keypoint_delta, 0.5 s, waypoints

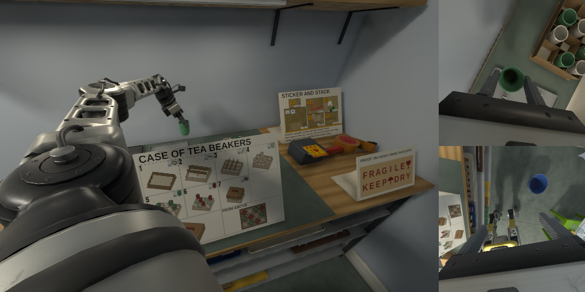R 365 124 -38, 0 100 0, 61 0 -79, 110. L -173 365 688, 35 91 21, 51 0 -86, 51. Base. Head 52 36. Camera 526, 0 59 80, 100 0 0

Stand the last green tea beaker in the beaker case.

R500500500 L695499503496501528480501503 B500500500
